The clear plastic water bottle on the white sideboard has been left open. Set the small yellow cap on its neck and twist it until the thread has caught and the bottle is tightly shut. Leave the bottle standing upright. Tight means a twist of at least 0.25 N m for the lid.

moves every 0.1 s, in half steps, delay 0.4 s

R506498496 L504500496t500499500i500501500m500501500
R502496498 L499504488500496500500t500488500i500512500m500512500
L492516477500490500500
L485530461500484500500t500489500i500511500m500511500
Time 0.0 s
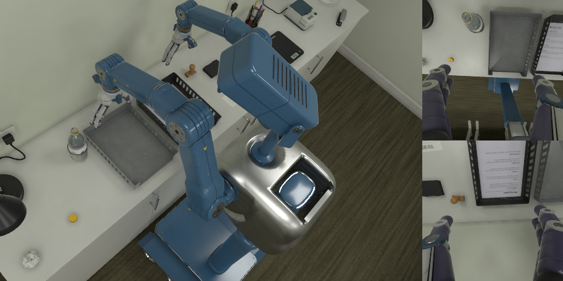C559 R533799523500600500430500429126t500425646i512574647m488574647e593716464 L474776423500600500570500571126t500575645i512426647m488426647e534693364

R504498494 L478542448500478500500t500492499i500510499m500510499
L473552436500474502500t500494500i500511500m500511500
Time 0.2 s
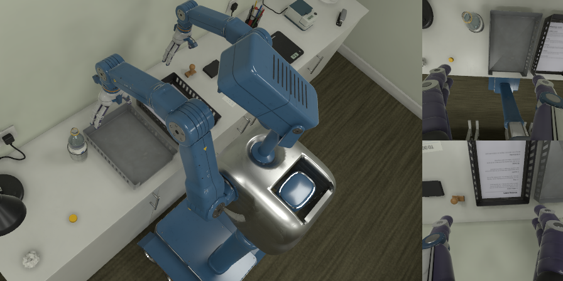C559 R533799523500600500430500429126t500425646i512574647m488574647e593716464 L474776423500600500570500571126t500574646i512427647m488427647e534693364

L468558426500470502500t500494500i500511500m500511500
L466562422500468502500t500494500i500512500m500512500
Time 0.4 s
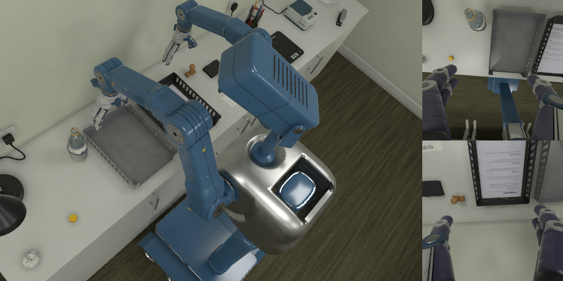C559 R533799523500600500430500429126t500425646i512574647m488574647e592717465 L473779420500600500567500575111t500565646i512437647m488437647e532693363

L464566419498466502500t500493500i500512500m500512500
R504498496 L464566419498464500500t500492500i500512500m500512500
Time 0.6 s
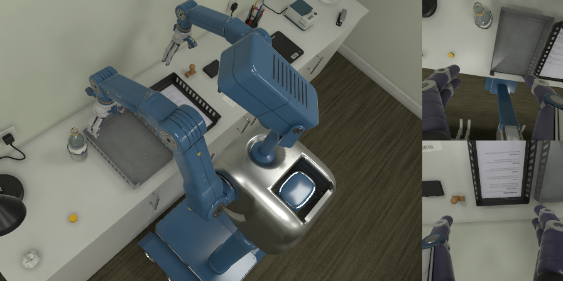C559 R533799523500600500430500429126t500425646i512574647m488574647e592717465 L470784414501600500560500580101t500560646i512442647m488442647e529694359

L465566414498464500500t500492500i500512500m500512500
L467566414498466502500t500491500i500511500m500511500
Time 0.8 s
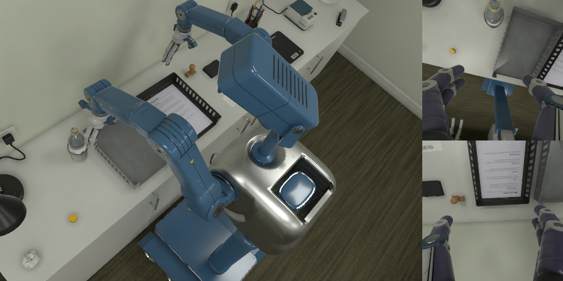C559 R533799523500600500430500429126t500425646i512574647m488574647e593717464 L467790407501600501551499586092t500557646i512449647m488449647e523695352

L467568412496464502500t500491500i500505500m500505500
L469570416496464500500t500491500i500505500m500505500
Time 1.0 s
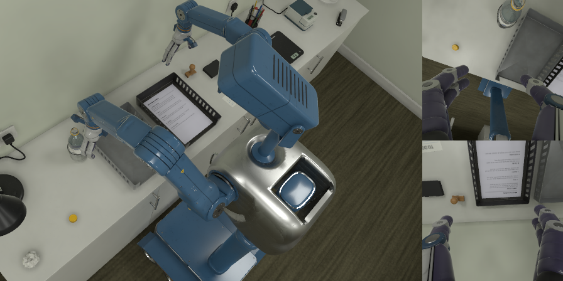C559 R533799523500600500430500429126t500425646i512574647m488574647e592717464 L463798399501600501539499592080t500553646i512456647m488456647e516698344

L472574420496466500500t500489500
L476580422496466500500t500497499i500504499m500504499
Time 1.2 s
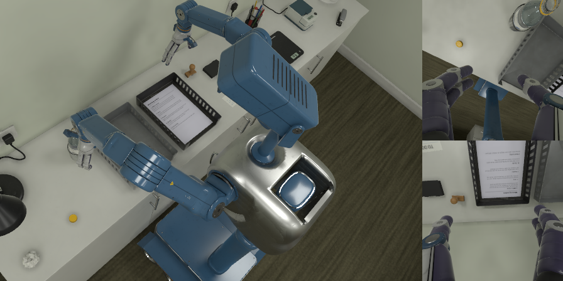C559 R533799523500600500430500429126t500425646i512574647m488574647e592717465 L459805391501600501528499596069t500548646i512462647m488462647e509703335

L478582425496464500500t500489498i500511498m500511498
L483578433496466500500t500496500i500503500m500503500
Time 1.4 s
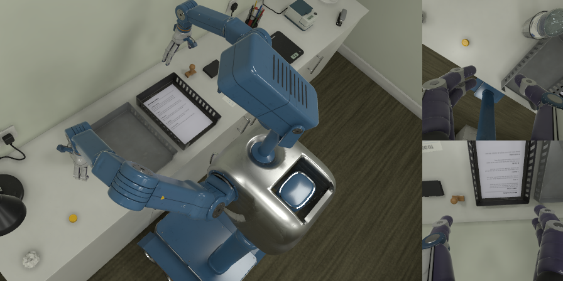C559 R533799523500600500430500429126t500425646i512574647m488574647e592717465 L455813383501600501515499599060t500543646i512466647m488466647e502710326

L487572441496470500500t500488498i500507499m500507499
L490564451498474502500t500501501i500494501m500494501
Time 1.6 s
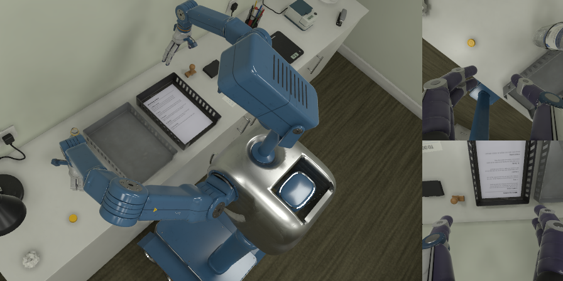C559 R533799523500600500430500429126t500425646i512574647m488574647e592717465 L452821376501600501503499600052t500537646i512468647m488468647e497718318

L495554460498480502500i500495501m500495501
L499542466498484500500i500494501m500494501
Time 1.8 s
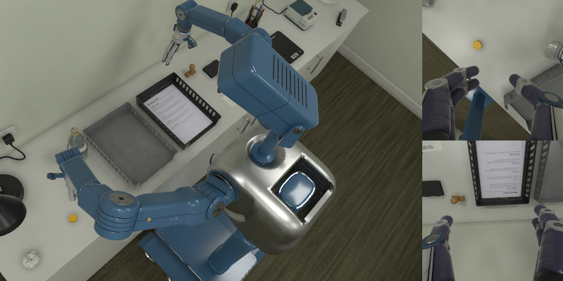C559 R533799523500600500430500429126t500425646i512574647m488574647e592717465 L449828372501600501493499600048t500536645i512471646m488471646e494726312

L502530470498486500500
L504518478
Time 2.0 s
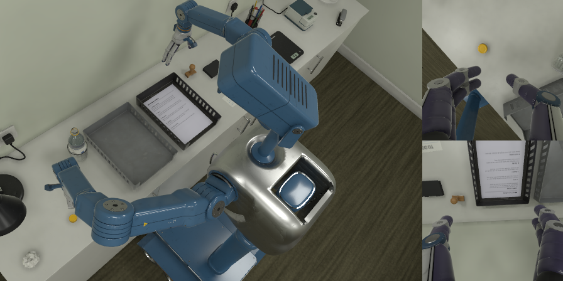C559 R533799523500600500430500429126t500425646i512574647m488574647e593717465 L447839366502600500480500598037t500529644i512474646m488474646e492733310

L509504483500496500500
hold
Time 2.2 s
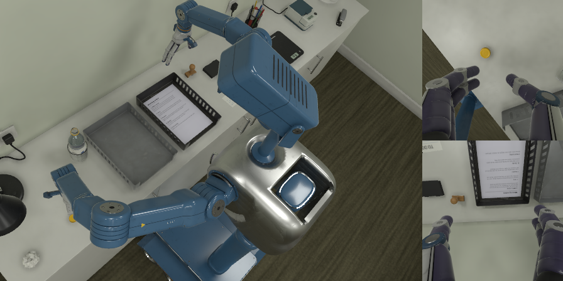C559 R533799523500600500430500429126t500425646i512574647m488574647e593717465 L445845363501600500474500596044t500531645i512470647m488470647e490736310

hold
hold
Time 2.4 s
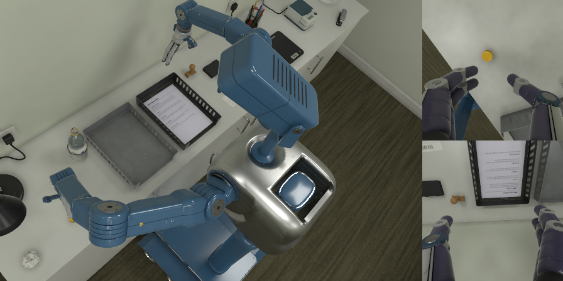C559 R533799523500600500430500429126t500425646i512574647m488574647e592717464 L444848362501600500470500595046t500532646i512469647m488469647e489738310

hold
hold
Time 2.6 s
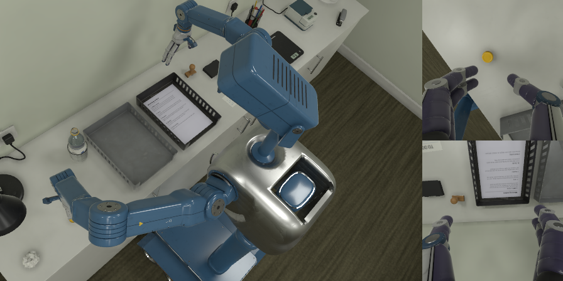C559 R533799523500600500430500429126t500425646i512574647m488574647e592717464 L444849361501600500468500595047t500533646i512469647m488469647e489738311

L511492483
hold
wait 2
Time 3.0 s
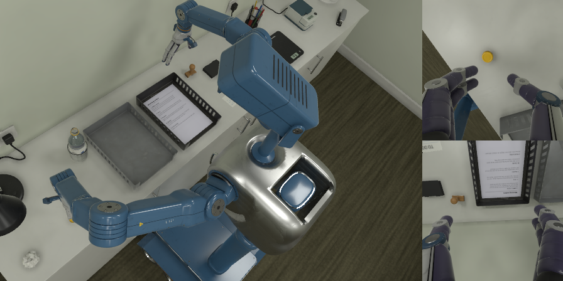C559 R533799523500600500430500429126t500425646i512574647m488574647e592717464 L444849361501600500468500595047t500533646i512469647m488469647e489739310

L511496487
L509510483
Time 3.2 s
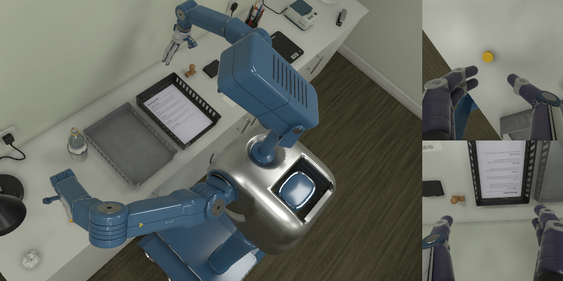C559 R533799523500600500430500429126t500425646i512574647m488574647e592717465 L444849361501600500468500595047t500533646i512469647m488469647e489739310

L508528479
L506544477
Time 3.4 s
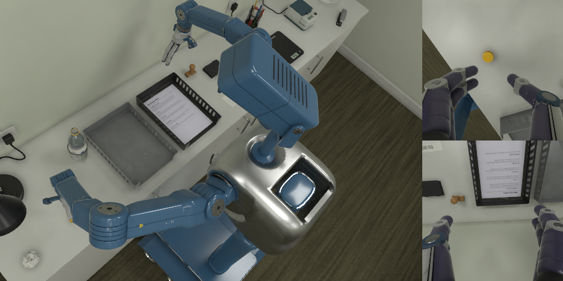C559 R533799523500600500430500429126t500425646i512574647m488574647e592717465 L444849361501600500468500595047t500533646i512469647m488469647e489739310

L502554478
L502556478
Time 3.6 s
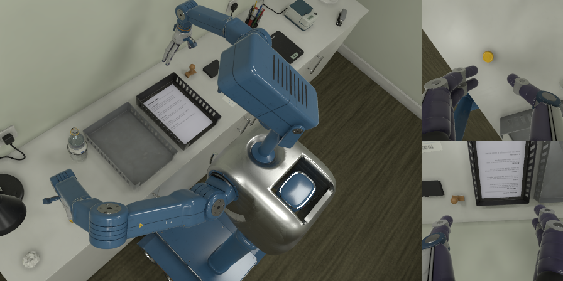C559 R533799523500600500430500429126t500425646i512574647m488574647e592717465 L444849361501600500468500595047t500533646i512469647m488469647e489739310

L505554482
L507546485
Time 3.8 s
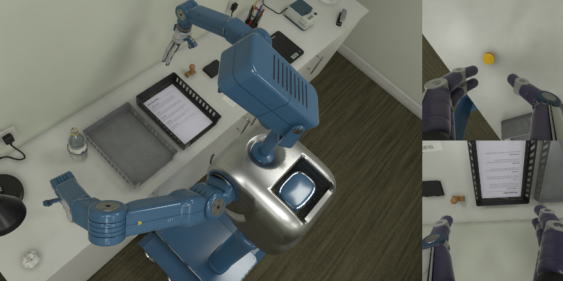C559 R533799523500600500430500429126t500425646i512574647m488574647e592717464 L444854360501600500468500595047t500533646i512469647m488469647e488740311

L509536489
L509526489
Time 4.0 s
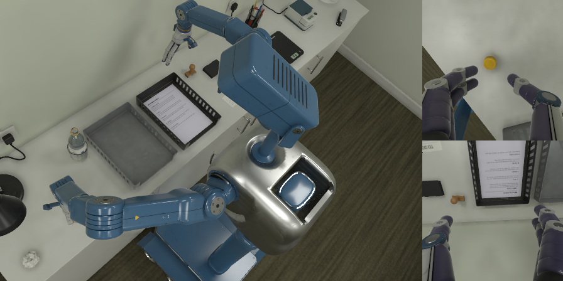C559 R533799523500600500430500429126t500425646i512574647m488574647e593717464 L443860359501600500468500595047t500533646i512469647m488469647e486741316

L507518489
L507506489
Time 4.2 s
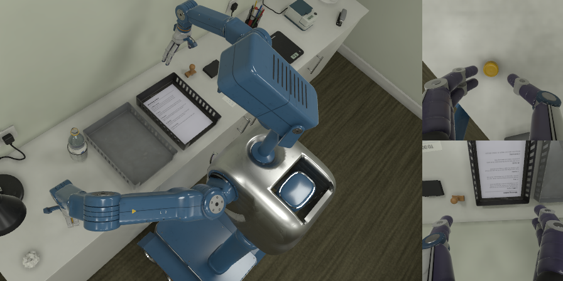C559 R533799523500600500430500429126t500425646i512574647m488574647e593717464 L443867358501600500468501595047t500533646i512469647m488469647e484744320

L509496491
hold
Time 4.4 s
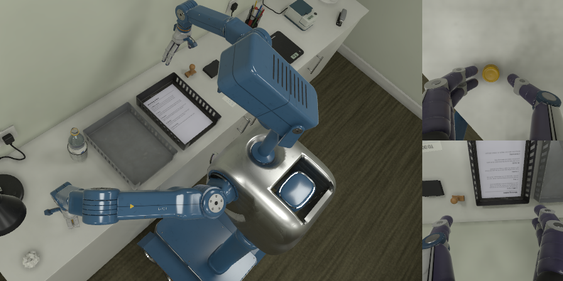C559 R533799523500600500430500429126t500425646i512574647m488574647e593717464 L443871358501600500468500595047t500533646i512469647m488469647e482745324

hold
R492510481494504502500t500511500i500488500m500488500 L509496489t500495500i500505500m500505500
